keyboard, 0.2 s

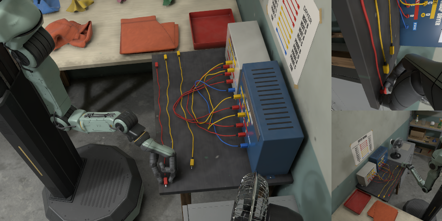R -88 1206 578, 6 64 -77, 100 0 8, 7, tips 20 38 148, 21 75 150, 8 52 90, -13 49 80. Base. Camera 1222, -6 80 60, 100 7 0

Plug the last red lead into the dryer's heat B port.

> x5 thumb 0 1 0
